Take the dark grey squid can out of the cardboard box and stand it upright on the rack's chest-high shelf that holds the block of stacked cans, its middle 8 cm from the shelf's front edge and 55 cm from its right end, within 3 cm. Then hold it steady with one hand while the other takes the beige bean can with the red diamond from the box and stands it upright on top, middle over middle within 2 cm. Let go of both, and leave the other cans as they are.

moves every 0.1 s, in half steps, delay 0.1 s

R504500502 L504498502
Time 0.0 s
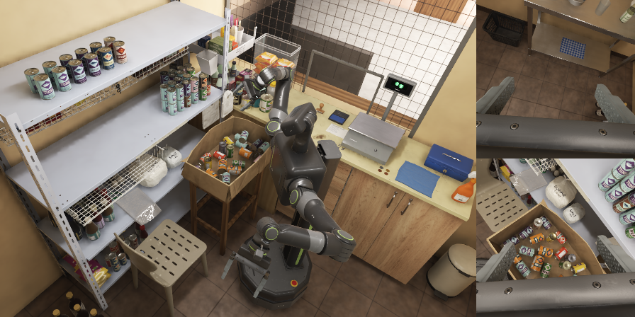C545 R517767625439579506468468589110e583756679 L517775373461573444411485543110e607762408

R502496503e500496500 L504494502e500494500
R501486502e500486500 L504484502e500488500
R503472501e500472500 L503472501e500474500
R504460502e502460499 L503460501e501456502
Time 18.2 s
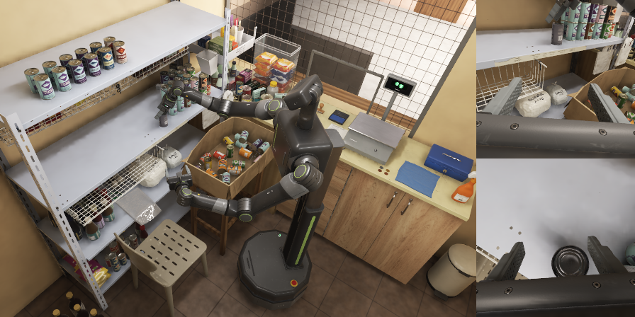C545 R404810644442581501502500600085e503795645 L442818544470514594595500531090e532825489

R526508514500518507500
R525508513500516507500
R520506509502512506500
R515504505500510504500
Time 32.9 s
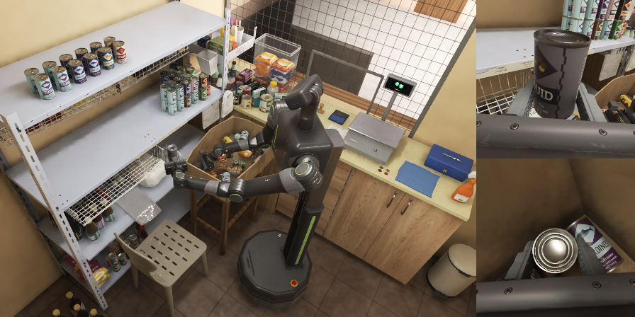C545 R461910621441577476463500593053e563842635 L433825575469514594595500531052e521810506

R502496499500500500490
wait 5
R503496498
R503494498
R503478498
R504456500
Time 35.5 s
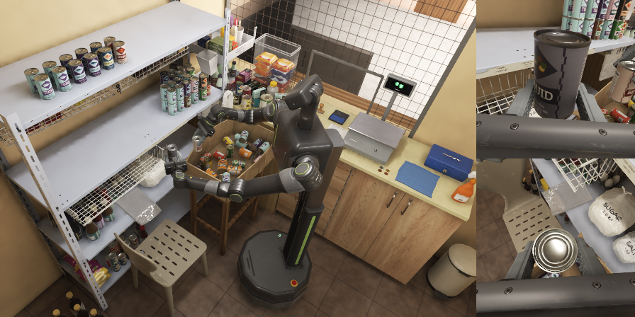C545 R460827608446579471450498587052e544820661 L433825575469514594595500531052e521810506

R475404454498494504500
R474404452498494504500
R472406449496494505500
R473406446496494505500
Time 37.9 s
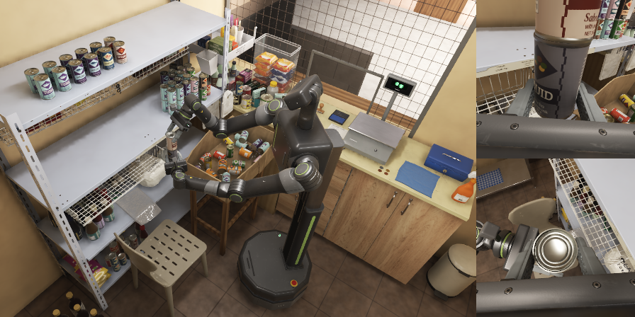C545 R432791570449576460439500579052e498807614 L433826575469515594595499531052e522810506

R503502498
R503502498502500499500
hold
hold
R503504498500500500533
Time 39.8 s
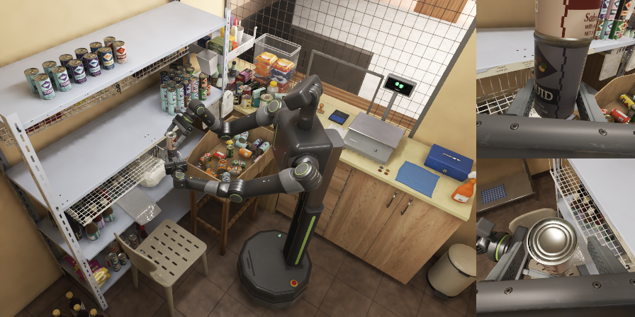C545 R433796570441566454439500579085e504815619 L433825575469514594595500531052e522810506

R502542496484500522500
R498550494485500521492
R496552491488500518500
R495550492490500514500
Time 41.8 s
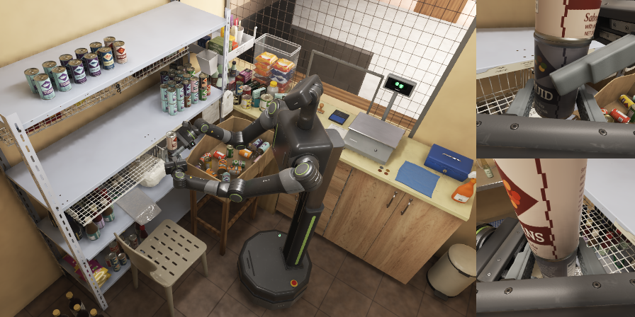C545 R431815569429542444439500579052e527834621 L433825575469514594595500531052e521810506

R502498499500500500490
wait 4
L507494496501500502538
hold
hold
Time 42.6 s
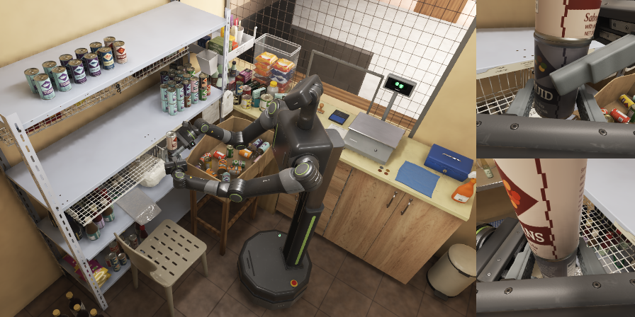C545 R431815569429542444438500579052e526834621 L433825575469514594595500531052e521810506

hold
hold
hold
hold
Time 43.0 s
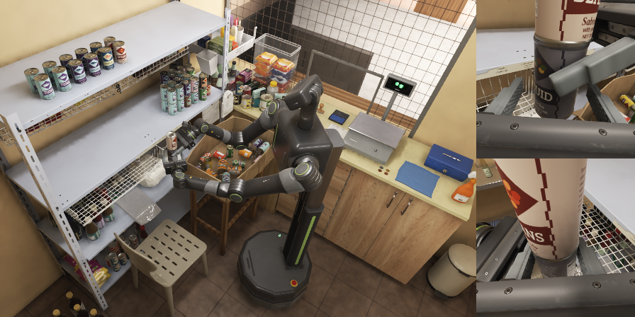C545 R431815569429543445439500579052e527834621 L433825575469514594595500531090e522810506

L506498498
L510496489
L515492471
L520490449
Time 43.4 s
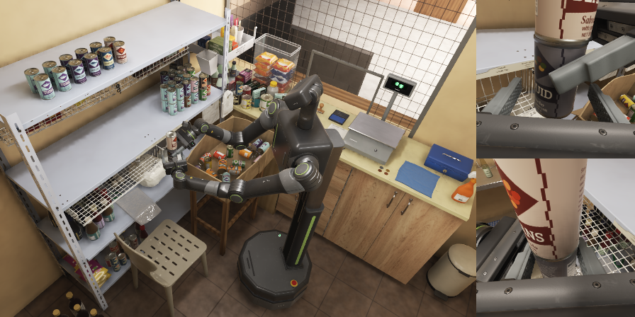C545 R431815569429543445439500579052e527834621 L433825573469514594595500531090e522811506

R505494497 L527486431
R500494504501502502500 L535486418
R496494519501506502500 L541486412
R488494536500510500500 L541486409
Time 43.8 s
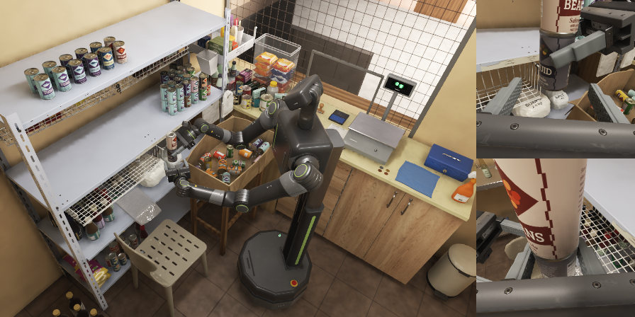C545 R430815570428543446440500580052e526833621 L439823558469514594595500531090e528820499

R483494551498512501500 L543486408
R478494562498514501500 L544486412
R475494568500518500500 L540488422
R474492571500518500500 L532490439
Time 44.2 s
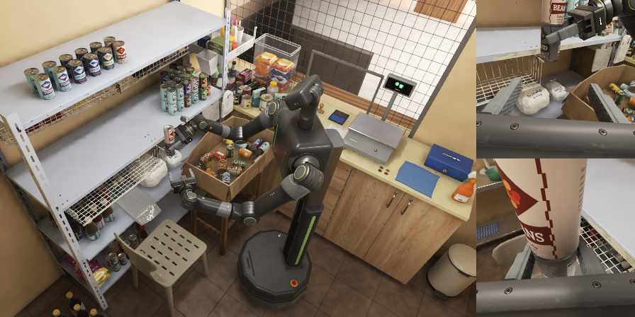C545 R425814582423542452448501585052e526830629 L448820539469514594595500531090e536829488

R476492573501518502500 L521492455
R476492573501518502500 L514494474
R476494573500518500500
R476496573500520500500 L505498497
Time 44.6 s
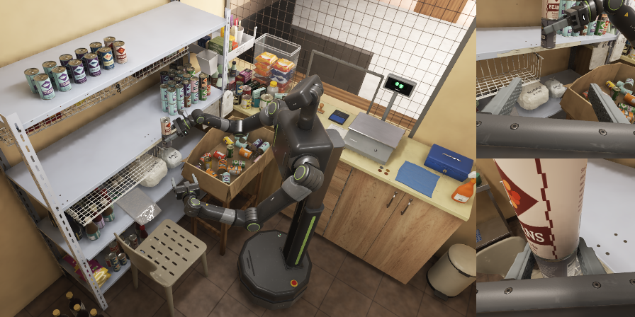C545 R418814598417542463460500592052e525825639 L452819531469514594595500531090e540831481

R474496571501520502500
R476496570501518502500
R476496570500518500500
R476498573500518500500
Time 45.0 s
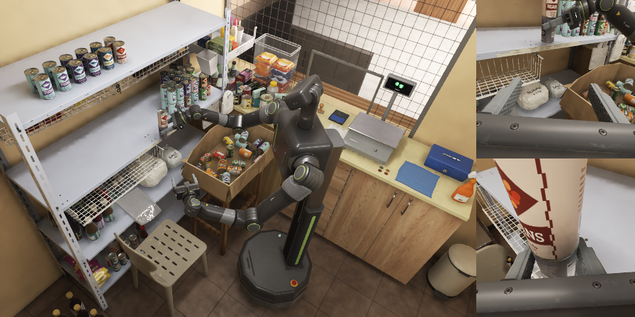C545 R412814615413543476473501596052e525821645 L452819531469514594595500531090e540831481

R476498573501518502500
R477498572501518502500
R477500572500518500500
R478500566500518500500
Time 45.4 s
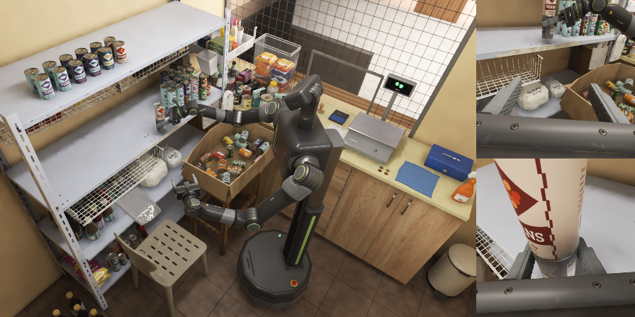C545 R405815631410542488487501599052e523816650 L452819531469514594595500531090e540831480

R481500560503516501500
R487506546501512502500
R494516528500508500500
R500518512
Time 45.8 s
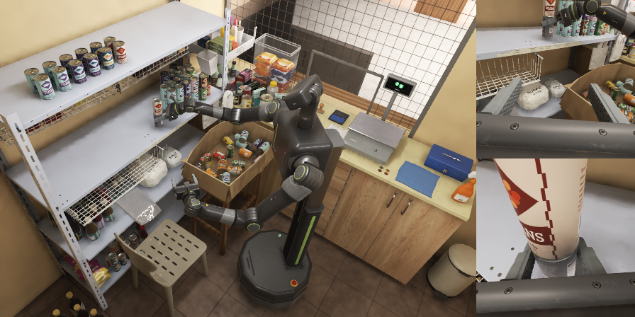C545 R400817643410543497497501600052e521813651 L452819531469514594595500531090e540831480

R503514501501502502500
R505508497
R505502497
hold
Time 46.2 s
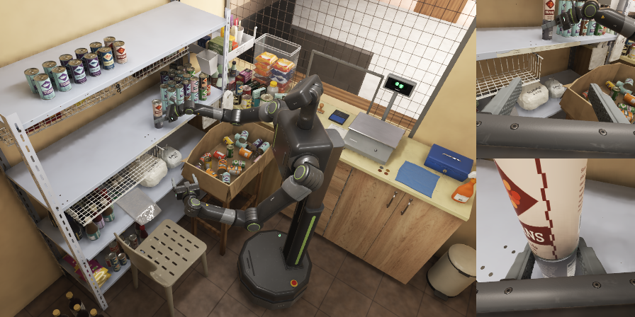C545 R400820644409542499499500600052e521814650 L452819531469514594595500531090e540831480

L502498499
hold
hold
L503498498
L505496497
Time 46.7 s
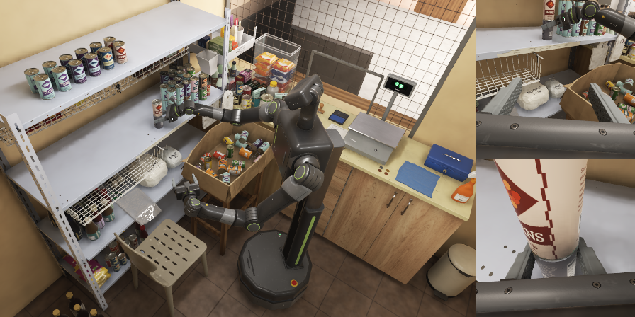C545 R400820644409542499498500600052e521814650 L452819531469514594595500531090e540831480

hold
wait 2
R503502498500500500538
L503498498
hold
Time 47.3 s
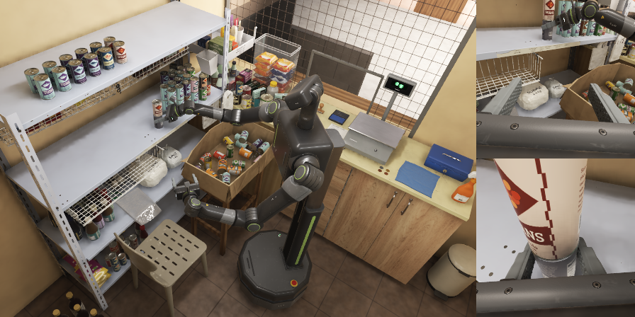C545 R400820644409542499498500600052e521814650 L452819531469514594595500531090e540831480

hold
hold
R504496500500500500500
R513494499
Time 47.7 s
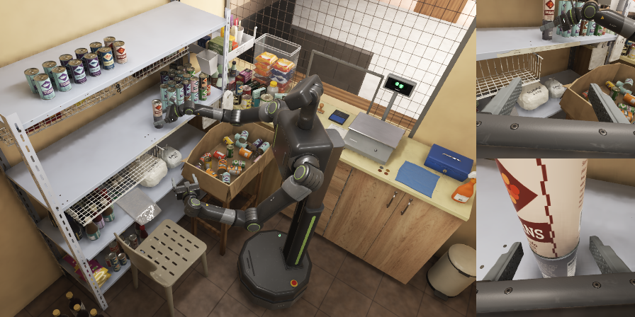C545 R399821644409542498498500600090e521814650 L452819531469514594595500531090e540831480

R531490497
R550486496
R567480497
R578478492500498500500
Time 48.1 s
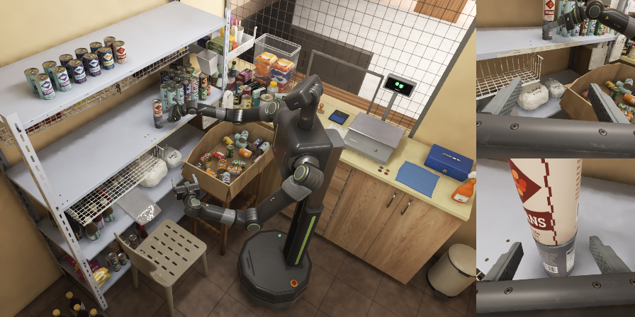C545 R405819644409543499499500600090e526815654 L452819530469514594595500531090e540831480

R585478484500494500500
R588478474500490500500
R590478466500488500500
R588480463500488500500
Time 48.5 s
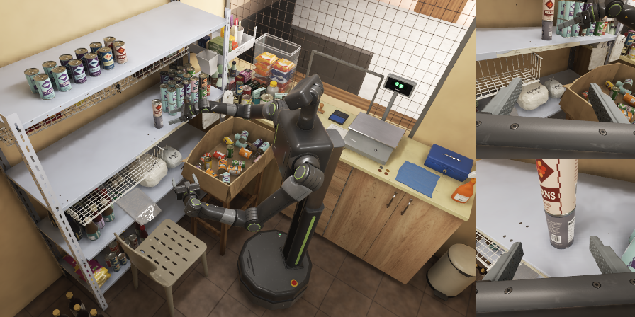C545 R423815642410542495495500600090e540812666 L453819531469514594595500531090e540831480

R580482465500488500500
R563486472500490500500
R544490479500492500500
R526492488
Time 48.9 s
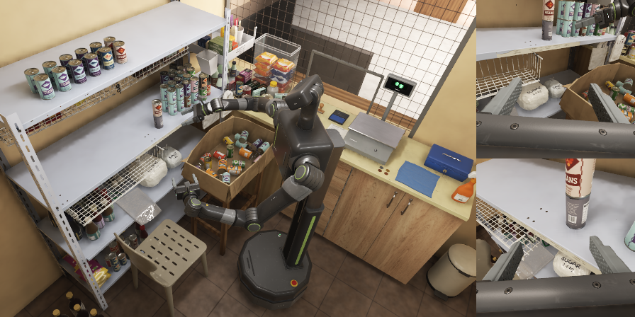C545 R440812635410542488487500599090e552804676 L453818530469514594595500531090e540831480

hold
R505498497
hold
hold
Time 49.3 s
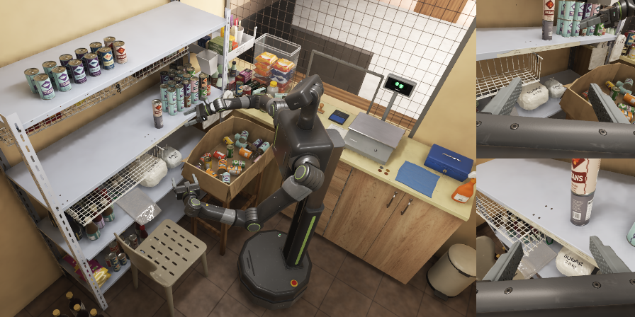C545 R443811634410542486485500599090e554802678 L452819530469514594595500531090e540831480

hold
hold
hold
hold
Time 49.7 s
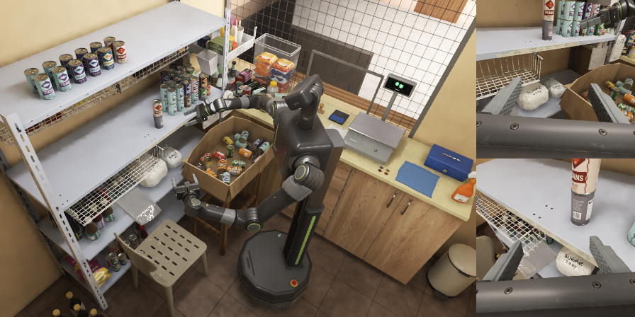C545 R443811634411542486485500599090e555802678 L453819531469514594595500531090e540831480

hold
hold
hold
hold
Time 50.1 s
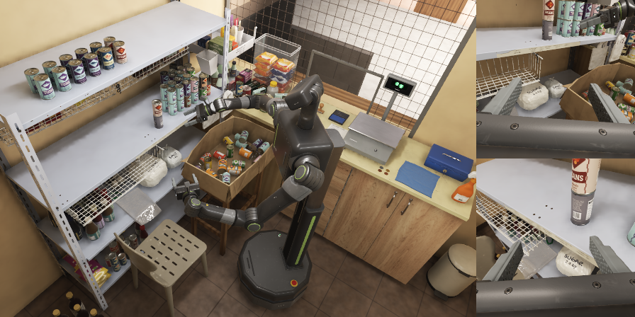C545 R443811634411542486485500599090e555802678 L452819531469514594595500531090e540831480

done
